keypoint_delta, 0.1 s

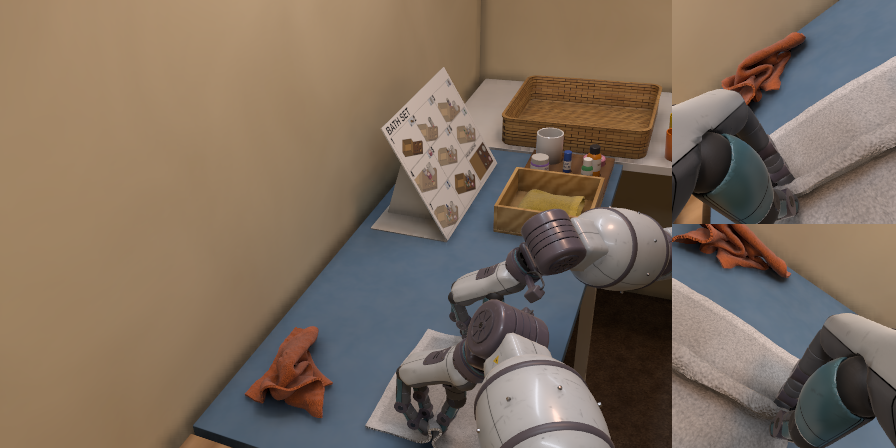R 183 861 1026, -1 100 0, -88 -1 47, 0, tips 19 44 154, 26 64 155, 6 63 154. L 82 860 837, -2 100 0, 88 2 -47, 1, tips 20 -42 154, 25 -64 155, 5 -62 153. Camera 1693, -4 50 86, 100 8 0

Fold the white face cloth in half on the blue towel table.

R505476502499500501499500501t505529489i503481492m501494497 L504477503496500502504500498t504474491i503518493m501507497
